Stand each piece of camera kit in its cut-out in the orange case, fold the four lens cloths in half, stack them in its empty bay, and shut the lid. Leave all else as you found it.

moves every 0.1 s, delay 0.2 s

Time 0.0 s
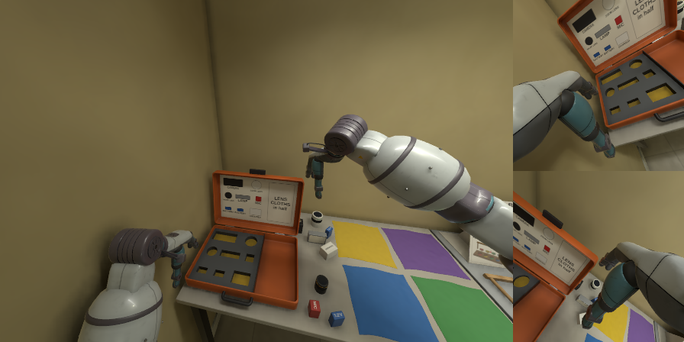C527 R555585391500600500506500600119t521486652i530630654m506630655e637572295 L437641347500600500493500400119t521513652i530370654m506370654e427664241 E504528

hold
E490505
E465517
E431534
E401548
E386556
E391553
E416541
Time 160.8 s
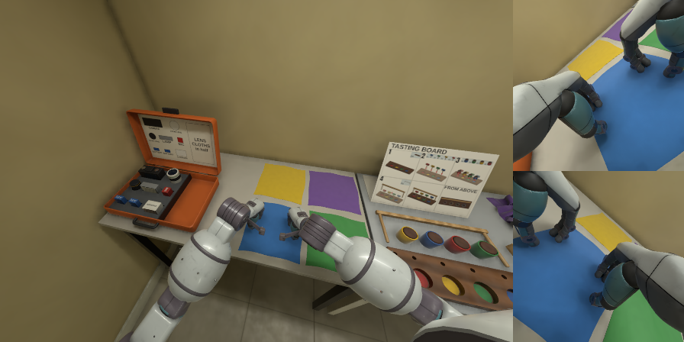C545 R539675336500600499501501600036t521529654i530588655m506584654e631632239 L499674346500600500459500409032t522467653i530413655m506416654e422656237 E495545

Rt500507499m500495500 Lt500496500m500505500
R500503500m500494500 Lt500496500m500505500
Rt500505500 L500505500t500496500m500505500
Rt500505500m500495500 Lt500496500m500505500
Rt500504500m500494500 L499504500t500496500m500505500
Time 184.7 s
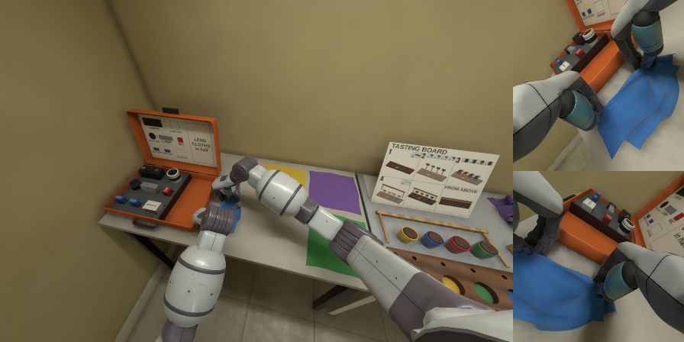C545 R460673375501600499405501531000t519554651i529569655m506572652e574630303 L451673335501600499582499442000t524445650i529427654m505435653e438660218 E495545

hold
Rt505517493i500483493m500499499 Lt500488495i500513495m501503498
Rt504502498i501496497m500504501 Lt499502500i500503498m501495500
Rt503484502i501510500m500510502 Lt498518503i500493500m500486501
Rt503478502i501515500m500511502 Lt498523504i500489501m500486501
Rt502476503i500516501 Lt498522503i500488502m500486501
Rt500488501i500508500 Lt499511501i500494501m500489501
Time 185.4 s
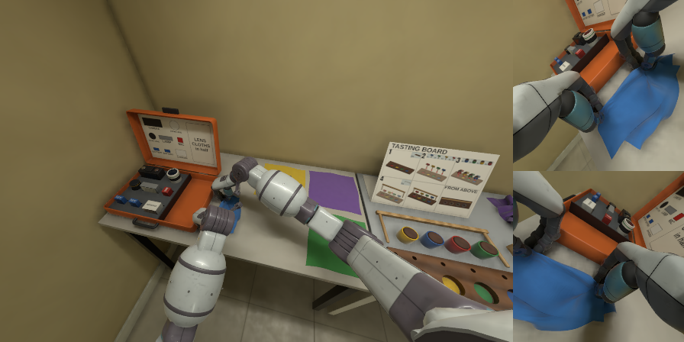C545 R460673375501600499405501531016t521542652i530577654m506580654e574630303 L451673335501600499582499442014t522458652i530422654m506425653e438660218 E495545

Rt500497500 Lm500490501
Rt500501500 Lm500492501
L498501501
Lm499495501
Lt500499500
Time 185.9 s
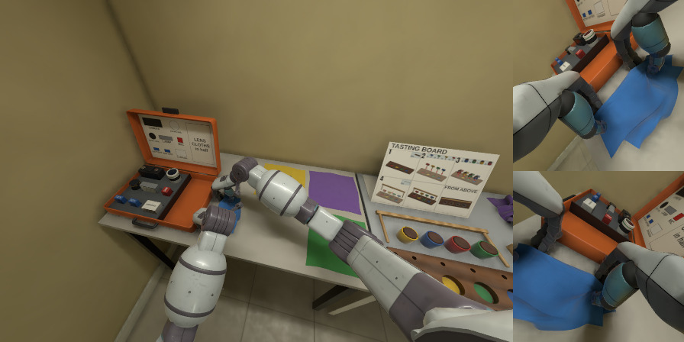C545 R460673375501600499405501531032t521531653i530584654m506584654e574630303 L451673335500600499582500442033t521469653i530416655m506415654e438660218 E495545

hold
Lm500498501
hold
Lm500499500
Lm501500500
R500498500 L499498500m500501500
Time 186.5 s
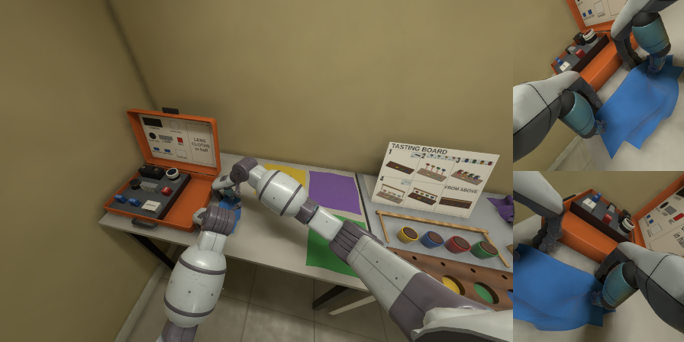C545 R460673375501600500405501531032t521531653i530584654m506584654e574630303 L451673335500600499582499442033t521468653i530416655m505413655e438660218 E495545

R500494500 L500494500m500501500
R500488500 L500488501m500502500
R500483500 L500483500m500502499
R502480500 L502479499e499499510
R506479501 L506478496e500500510
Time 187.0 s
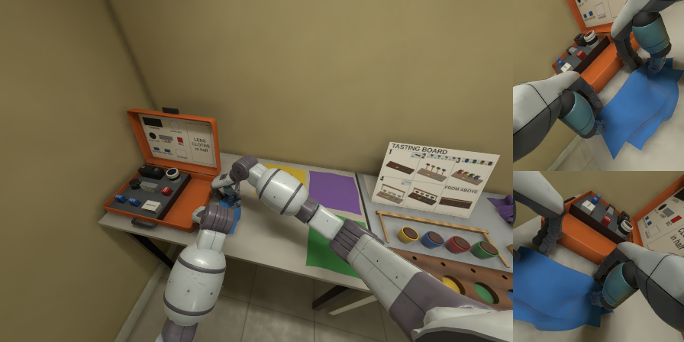C545 R460668375501600500405501531032t521531653i530585654m506584654e575629304 L451667335501600499582499442032t521468653i530416655m506415655e439660220 E495545

R513480501 L512481494
R519486502 L517486490
R521489502 L519490490
R519493502 L516493491
R512496501 L511496494
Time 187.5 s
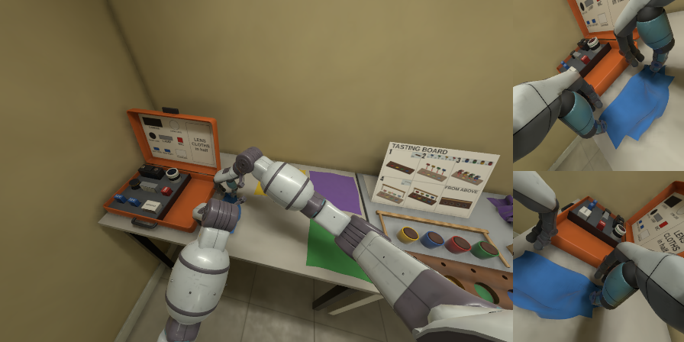C545 R467660376501600500405501531032t521531653i530585654m506584654e581627305 L457660332501600499582499442032t521468653i530416655m506416654e442660223 E495545

R506498501 L505498497
R502499501 L502499499
hold
hold
hold
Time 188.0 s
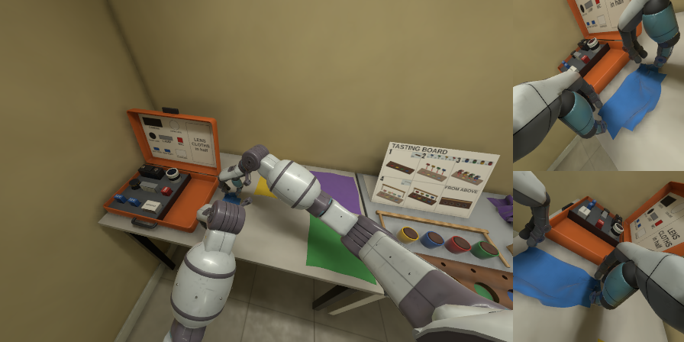C545 R470659376501600500405501531032t521531653i530585654m506584654e583626304 L460659330501600499582499442032t521468653i530416655m506416654e444660222 E495545

R501501500501502501500 L501501500501503501500
R502502501501505502500 L501502500502506501500
R503504502502509503500 L500504500503509502500
R502505503503511503500 L500505501503512502500
R503506503503513504500 L501507501504514502500
R503507503503515504500 L501507501504515503500e468496485
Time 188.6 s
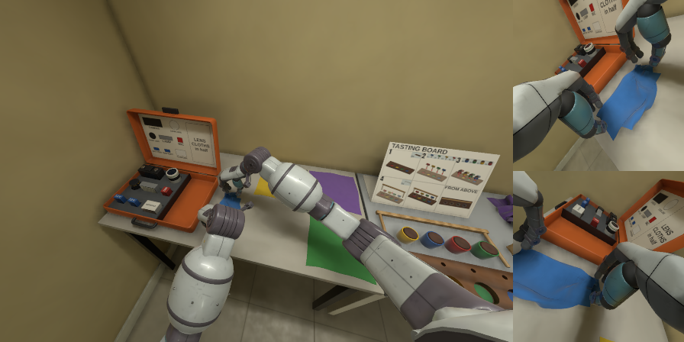C545 R471660377498600502409497541032t521531653i530585654m506584654e585629301 L460660330498600502574503433032t521468653i530416655m506416654e438660219 E495545

R504507503504516504500 L501507501505516503500e465495484
R503507504505516504500 L500507501505517503500
R503508504504515505500 L500508500505517502500
R503507504504515505500 L500507501505516502500
R504506503504516504500e496515478 L500506501505516502500
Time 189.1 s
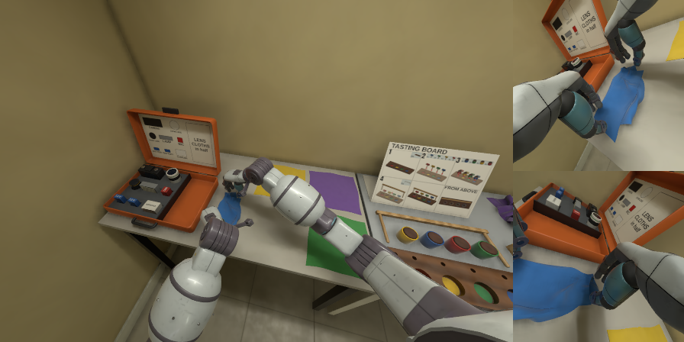C545 R472664380491599509423487563032t521531653i530585654m506584654e585637290 L460663331494599511552513416032t521468653i530416655m506416654e422658212 E495545

R503507502504516504500 L500507501505516503500
R502506502505516504500 L499506501505517503500
R501507501504514504500 L500506500505516502500e462486492
R501511501503510503500 L500510501504511501500e472489493
R502514503 L500514501502505500500
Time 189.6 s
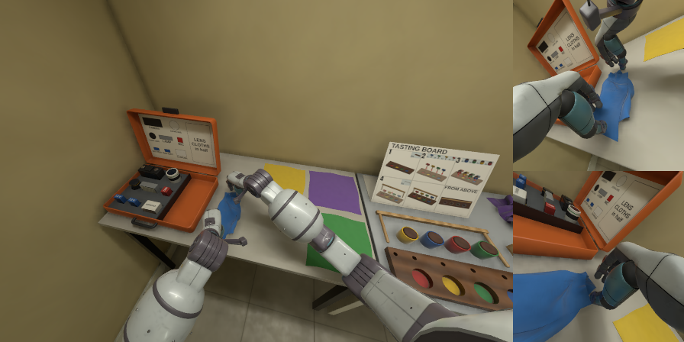C545 R474667381487597518444478580032t521531653i530585654m506584654e581645279 L461666332494598521526522406032t521468653i530416655m506416654e404652206 E495545

R502514502 L500514502501502500500
R501511501 L500511501
R500508500 L500507500
hold
L499501500
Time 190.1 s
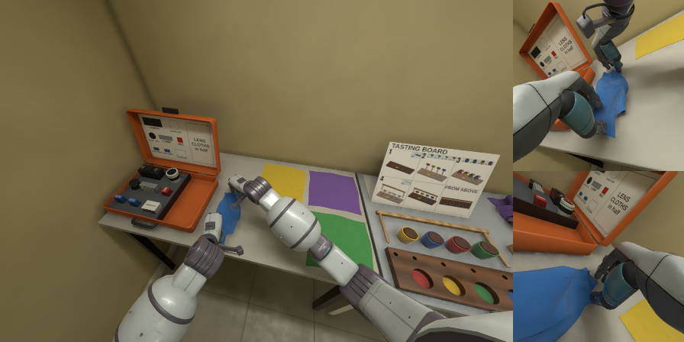C545 R474672382487597520448476582032t521531653i530585654m506584654e580647275 L461672332494597523521524405032t521468653i530416655m506416654e401650204 E495545

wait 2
R500501500
L500500500
L500501500
hold
R500502500 L500502500
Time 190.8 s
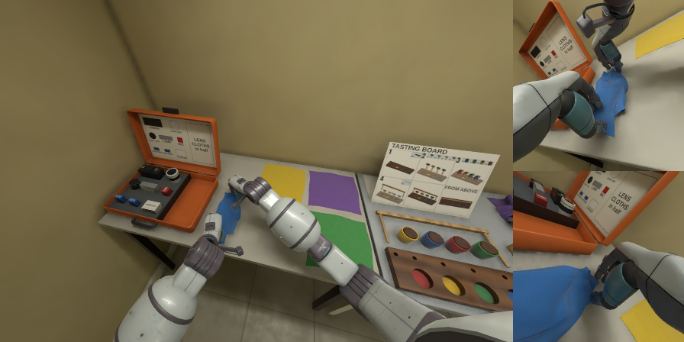C545 R474672382487597520448476582032t521532653i530585654m506584654e580647275 L461672332494597524521524405032t521468653i530416655m506416654e401650204 E495545

hold
Rt501500500
hold
Lt500501500
hold
Lt501502500
R500501501 Lt501502501
R503501500 L503502500
R507501500 L507502499
R512501499t501499501 L513502497
R516501498t500498501 L517501496t502504501
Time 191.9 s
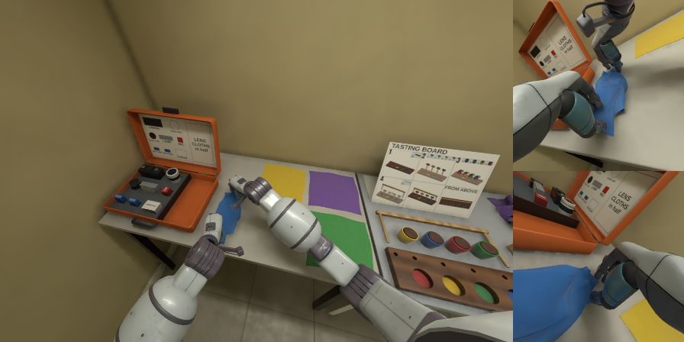C545 R476673382487597520448476582030t522533653i530585654m506584654e581647275 L462673332494597523521524405030t520466653i530416655m506416654e402651204 E495545

R520501497 L521501496t503504501
R522502497t499497500 L522501495t503505501
R520502497t498495500 L521502495
R518501498 L518502496
R514501498t497494501 L514502497
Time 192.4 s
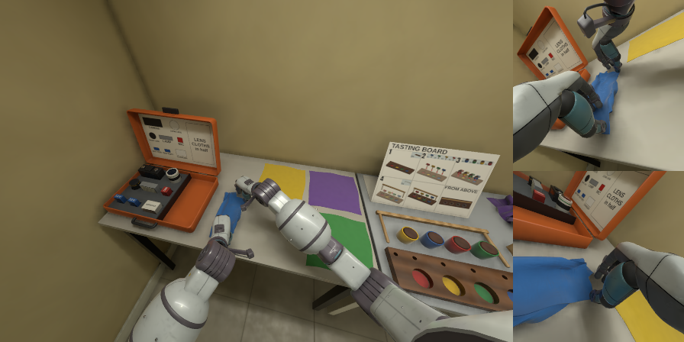C545 R485673381487597520448476582030t524534653i530585654m506584654e589646272 L471672330494597524521524405031t521467653i530416655m506416654e410654203 E495545

R510502499t497495501 L511502498t503505500
R506502499t496495501 L507502498
R504502500 L505502499
Rt496494501
Rt496494501 L502501500
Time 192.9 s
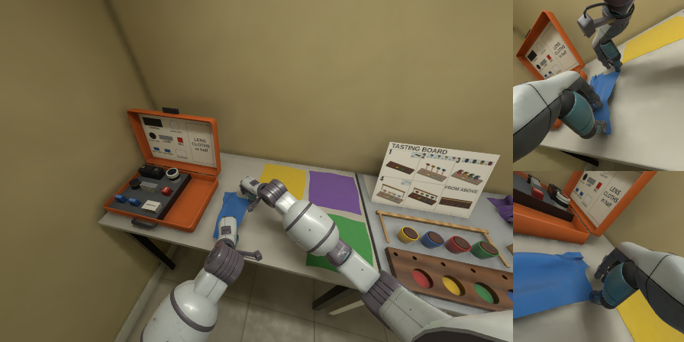C545 R489673380487597520448476582031t523533653i530585654m506584654e593645270 L475673329494597523521524405032t522468653i530416655m506416654e414655203 E495545

Lt502504501
hold
Rt496494500
R503502500 L504501499t501504501
R507502499t495494500 L508501498
R512502498t496494501 L513502497
R517502497 L518502496t501503501
R522502497 L523502495
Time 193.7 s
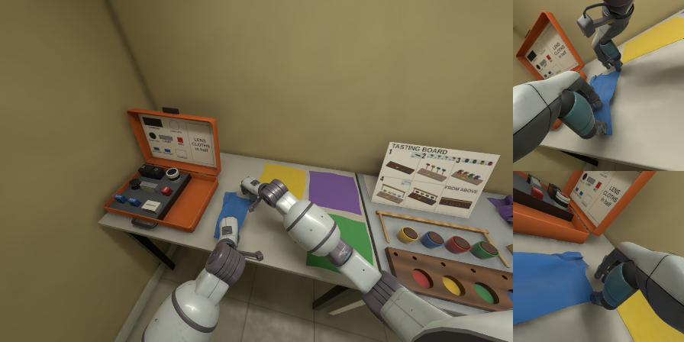C545 R490673380487597520448476582032t520532653i530585654m506584654e595645269 L477672329494597523521524405033t522469653i530416655m506416654e416655203 E495545

R525502496t498494501 L527502494
R526502495 L529502494t502503501
R526502495 L529502494
R527502495 L528502494
R527502495t499495500 L528502493t503503501
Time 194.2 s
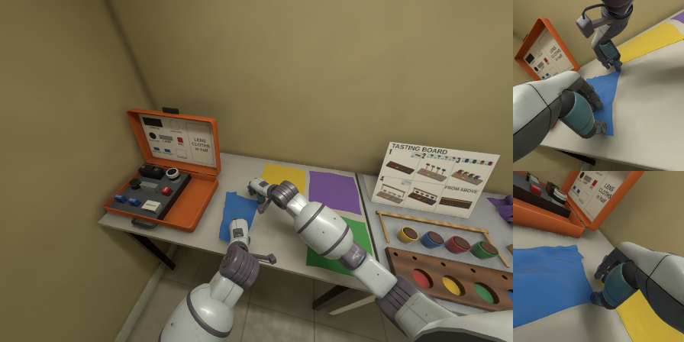C545 R501673377487597520448476582032t520531653i530585654m506584654e604642265 L488672326494597523521524405032t521468653i530416655m506416654e426658203 E495545

R527502495 L529502493
R526502495 L529502493t503504501
R526501495 L529502494
R526502495t499496501 L528502494
R526502495 L529502494
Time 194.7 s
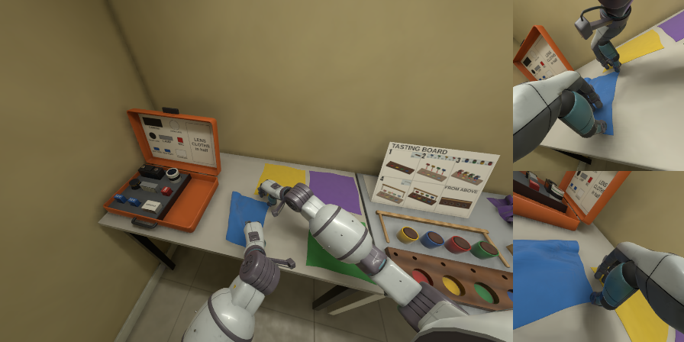C545 R515673375487597520448476582034t521530653i530585654m506584654e615638260 L502672323494597523521524405032t521468653i530416655m506416654e438659202 E495545

R526502495t499497501 L529502493
R527502495t498497501 L529502493
R526502495 L529501494t503505501
R527502495 L528501494
R526502495 L528502494
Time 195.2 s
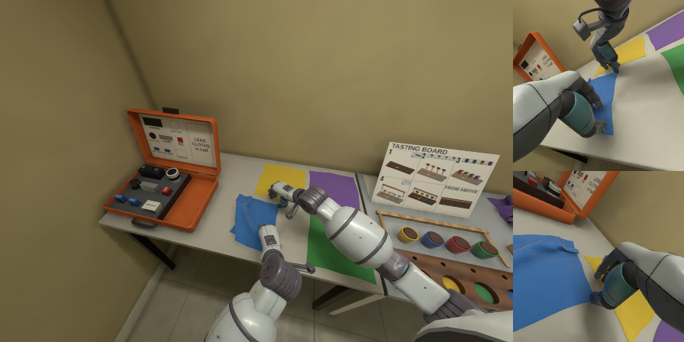C545 R528673372487597520448476582032t522532653i530585654m506584654e626632255 L516672320494597523521524405032t521468654i530416655m506416654e449660201 E495545

R526502495 L528502493t502504500
R500500501 L500500500500500500500
Lt502503500
R501501500
Lt499502500
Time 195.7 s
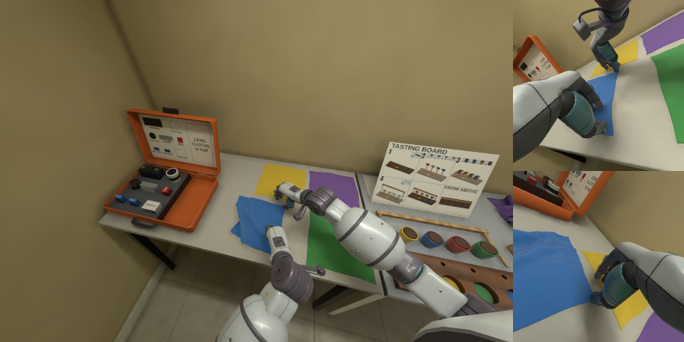C545 R531672371487597520448476582033t520531654i530585654m506584654e629630254 L519672319494597523521524405034t524470653i530416655m506416654e451660201 E495545

Rt500498500
L501498500t499501500
L500493500e496501507
L499485501t498500500e490502516
Rt500499499 L493479503t499498500e486502521
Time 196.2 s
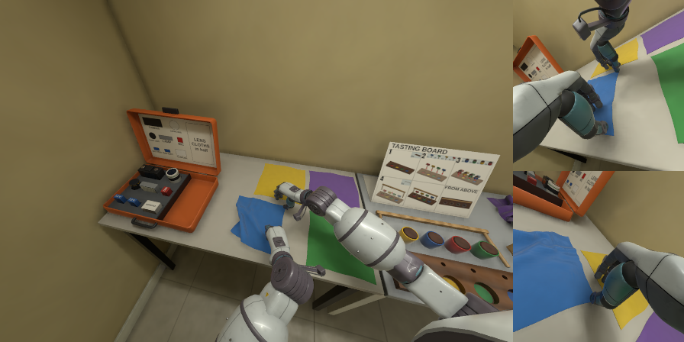C545 R531672371487597520448476582033t520530654i530585654m506584654e628630254 L519672319493597523521524405035t523471653i530416655m506416654e451660202 E495545

Rt501499499 L487479506e488501517
Rt501500499 L477484511e477500521
L470492514e463499526
Rt500501500 L465497517e455497529
L465500518500500499500e460496521
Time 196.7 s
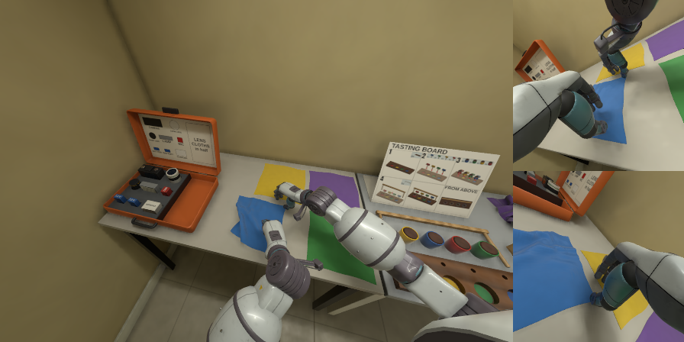C545 R531673371487597520448476582034t521530653i530585654m506584654e628630254 L510663323494597524521525405033t522469653i530416655m506416654e439660213 E495545

Rt500502501 L466500518e468496512
L467500517e474495506
L466499517e475495505
L466499517e474494505
L466501517e475494505
